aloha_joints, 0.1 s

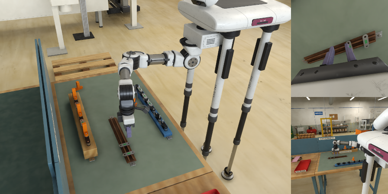R joints 8 96 -86 82 -84 95 -96, 731 316 918, -1 0 -100, 17 98 -1, 34. Torso joints 588. Base. Camera 997 1178 1738, -31 -76 -57, -93 37 1
[0.145, 1.671, -1.497, 1.424, -1.472, 1.666, -1.680, 0.31, 0.588, 0.000, 0.000, 0.000]

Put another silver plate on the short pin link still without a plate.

[0.057, 1.661, -1.515, 1.277, -1.500, 1.650, -1.865, 0.31, 0.588, 0.000, 0.000, 0.000]
